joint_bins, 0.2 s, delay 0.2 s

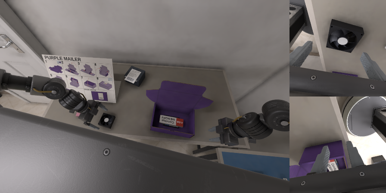R joints 73 59 -110 128 -53 -20 57, 332 -284 921, -1 26 -97, -100 -4 0, 39. L joints 66 69 -117 121 -32 -12 35, 293 322 876, 0 -40 -92, 100 -1 0, 108. Torso joints 871. Base. Camera 114 15 1551, 49 12 -86, 24 -97 0

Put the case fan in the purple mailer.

128 128 128 128 128 128 128 69 128 128 128 128 128 128 128 249 128 128 128 128
